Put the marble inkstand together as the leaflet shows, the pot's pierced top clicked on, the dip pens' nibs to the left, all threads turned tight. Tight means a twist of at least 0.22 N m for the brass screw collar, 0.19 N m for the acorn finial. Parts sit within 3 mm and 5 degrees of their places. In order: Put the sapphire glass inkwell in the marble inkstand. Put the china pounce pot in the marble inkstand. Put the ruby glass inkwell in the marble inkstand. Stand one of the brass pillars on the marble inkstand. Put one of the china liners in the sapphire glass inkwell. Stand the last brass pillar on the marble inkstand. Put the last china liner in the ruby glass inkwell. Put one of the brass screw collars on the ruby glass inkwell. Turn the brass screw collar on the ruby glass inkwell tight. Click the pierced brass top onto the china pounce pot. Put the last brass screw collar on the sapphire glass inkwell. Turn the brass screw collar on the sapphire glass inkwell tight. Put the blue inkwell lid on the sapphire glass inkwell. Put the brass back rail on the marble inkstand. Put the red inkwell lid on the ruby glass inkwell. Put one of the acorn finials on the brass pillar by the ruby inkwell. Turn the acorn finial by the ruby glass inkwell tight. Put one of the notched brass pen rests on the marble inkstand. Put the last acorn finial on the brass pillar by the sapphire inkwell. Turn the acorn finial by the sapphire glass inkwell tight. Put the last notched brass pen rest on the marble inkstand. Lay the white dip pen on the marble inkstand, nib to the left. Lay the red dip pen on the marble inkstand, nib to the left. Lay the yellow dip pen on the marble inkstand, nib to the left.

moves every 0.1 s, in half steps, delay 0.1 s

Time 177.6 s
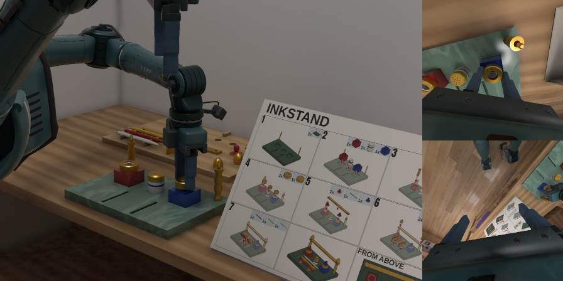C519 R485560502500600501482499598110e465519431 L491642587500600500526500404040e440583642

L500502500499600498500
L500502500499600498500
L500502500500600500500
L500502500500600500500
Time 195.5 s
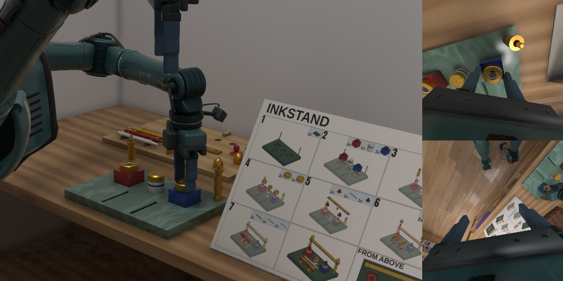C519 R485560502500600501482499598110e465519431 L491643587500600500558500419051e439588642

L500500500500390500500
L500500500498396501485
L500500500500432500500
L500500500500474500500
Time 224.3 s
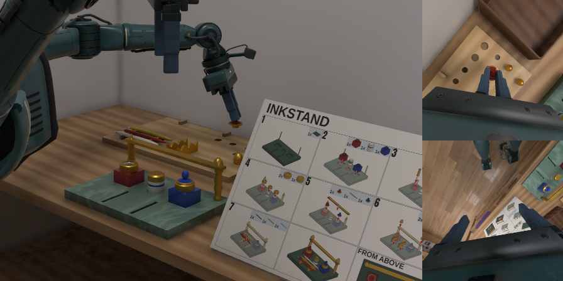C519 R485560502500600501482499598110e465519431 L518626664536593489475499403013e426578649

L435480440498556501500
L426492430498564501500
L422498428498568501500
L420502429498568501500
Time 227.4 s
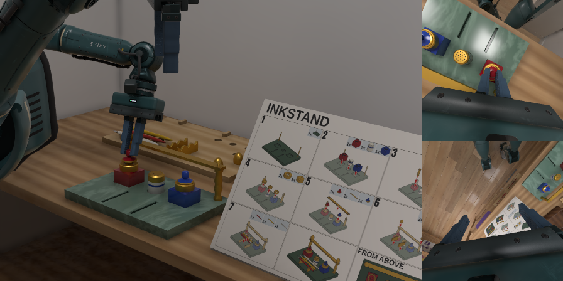C519 R485560502500600501482499598110e465519431 L459636613485593466408501540013e395577653

L500508500
L500508500
hold
hold
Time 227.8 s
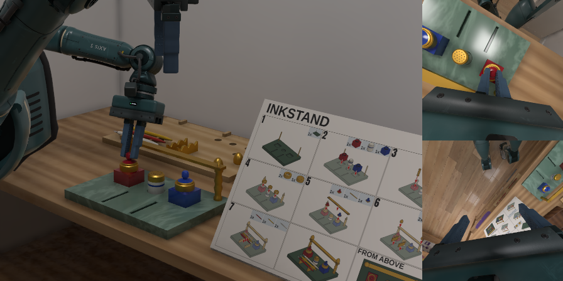C519 R485560502500600501482499598110e465519431 L459638613485593466408500540013e396577653

L500500500
hold
hold
hold
L500500500500500500515
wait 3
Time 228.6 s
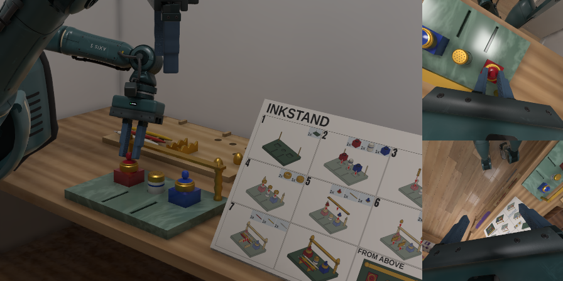C519 R485560502500600501482499598110e465519431 L459638613485593466408500540028e396577653

L500498500
L500494500
L501482502
L503462501
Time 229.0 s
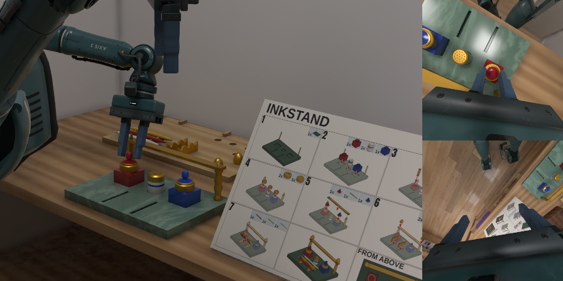C519 R485560502500600501482499598110e465519431 L459637613485593466408500540028e395577653

L512448507502496499510
L533448516507486500500
L559466530513474501500
L589492546519462499500
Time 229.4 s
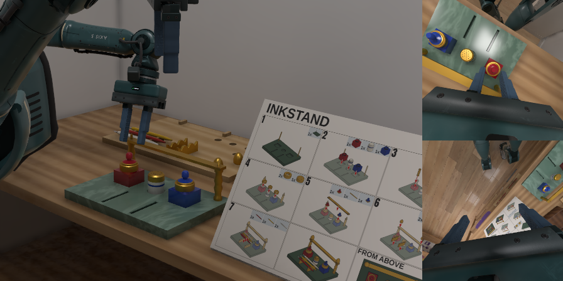C519 R485560502500600501482499598110e465519431 L463627615488594468406499534038e399577653

L610516558523454499500
L618528563526448499500
L622532565529446500500
L622534565530446499500e594508477
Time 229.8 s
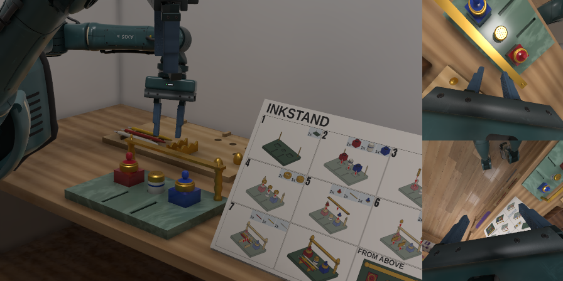C519 R485560502500600501482500598110e465519431 L486630627496598481400496500038e417581651

L610536558527452496500e590510472
L590540550522460497500e573512472
L564544537516472499500
L533538521511484498500
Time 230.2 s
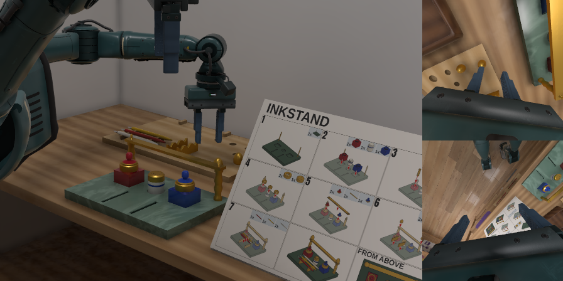C519 R485560502500600501482499598110e465519431 L506637638499600496405498468038e433583646

L513528508
hold
hold
hold
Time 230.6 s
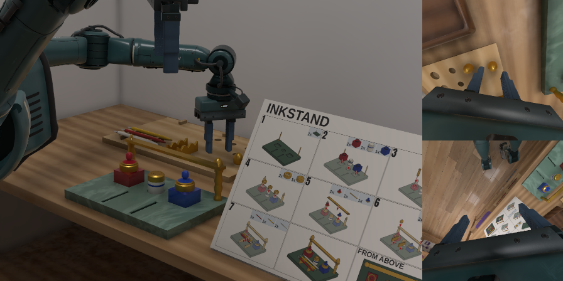C519 R485560502500600501482499598110e465519431 L509642640500600499407500464038e434584645

hold
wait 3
L500512500
L500526500
L500542500500498500500
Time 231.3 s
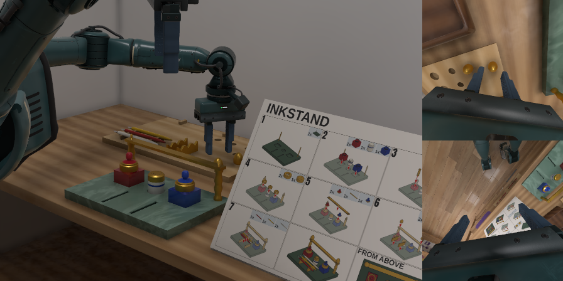C519 R485560502500600501482499598110e465519431 L509644640500600499407500464038e434585645

L500548500
L500538500
L500522500
L500508500
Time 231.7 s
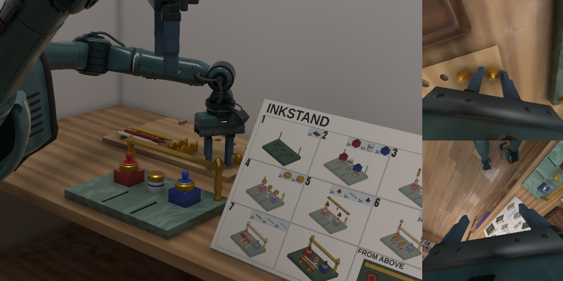C519 R485560502500600501482499598110e465519431 L509652640500600499407500463038e434588644

hold
L500500500
L500500500500500500462
hold
hold
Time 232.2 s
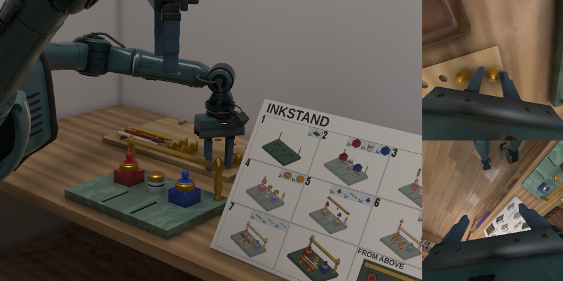C519 R485560502500600501482499598110e465519431 L509652640500600499407500463031e434588644

hold
hold
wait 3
L500492500
L500482500
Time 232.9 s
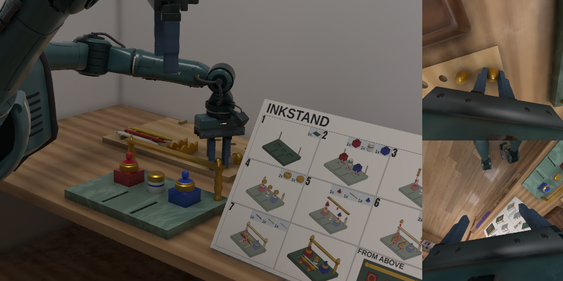C519 R485560502500600501482499598110e465519431 L509652640500600499407500463023e434588644

L500456500
L500432500
L493410497
L482402495498498501500
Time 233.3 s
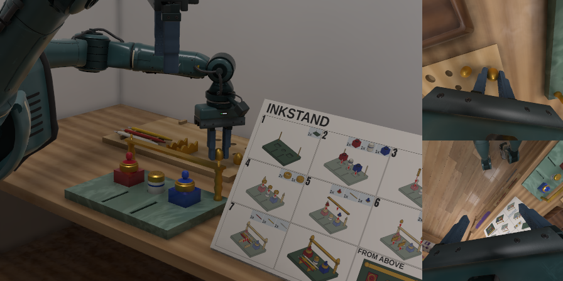C519 R485560502500600501482499598110e465519431 L509642640501600499407500463023e433584645

L458416492498494501500
L430442490500490500500
L401472483500486500500
L384488480498482501500
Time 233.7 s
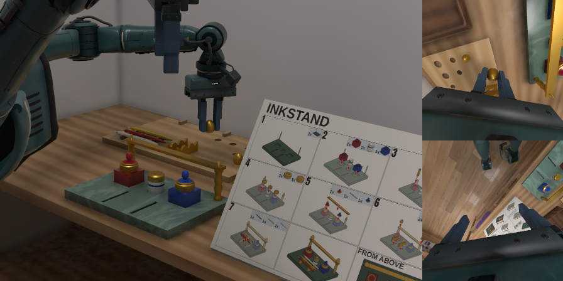C519 R485560502500600501482499598110e465519431 L499627638501600500409501459023e421579650

L376500478498480501500
L375502476498480501500
L383502478498482501500
L396500482499484503500
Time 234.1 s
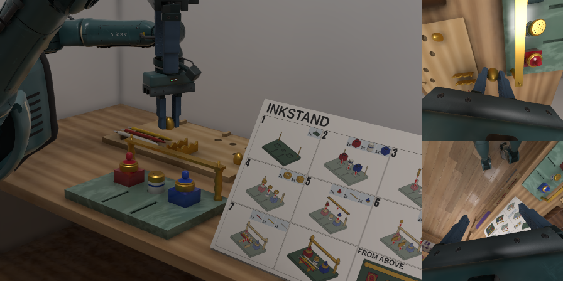C519 R485560502500600501482499598110e465519431 L474626633501600500415501447023e397576653

L423500487499490503500
L450502491498494501500
L475502495498496501500
hold
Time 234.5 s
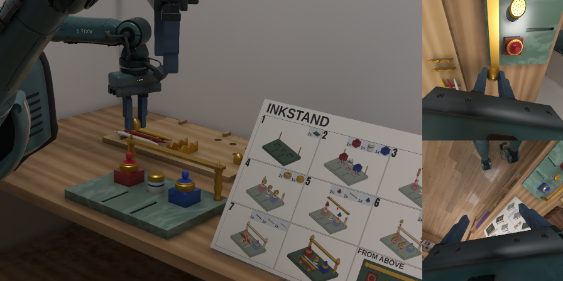C519 R485560502500600501482499598110e465519431 L459626631501600500419500441023e386574652

hold
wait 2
L500502500
L500504500
L500508500
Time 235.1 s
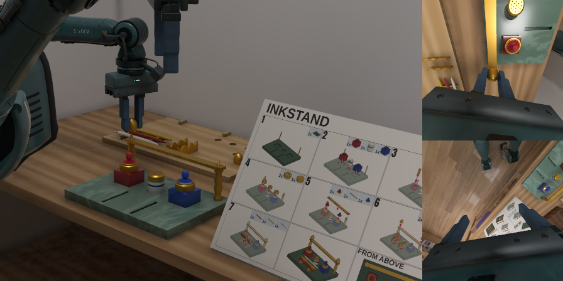C519 R485560502500600501482499598110e465519431 L459627631500600499419500441023e386574652

L500508500
L500510500
L500510500
L500510500
